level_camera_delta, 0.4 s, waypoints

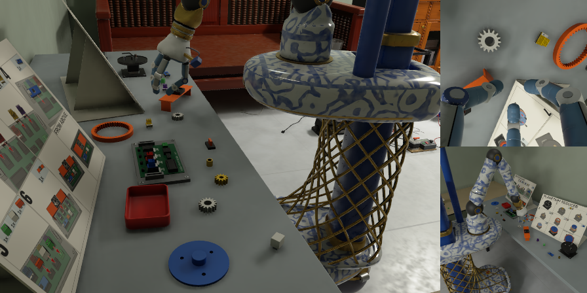R -152 347 1002, -37 92 -8, -90 -38 -21, 32, tips 0 -24 147, 21 12 147, -21 12 147. Base. Camera 427, 1 46 89, 100 -3 0

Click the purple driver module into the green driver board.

R491502624498544477501i500500500m500500500 B500500500
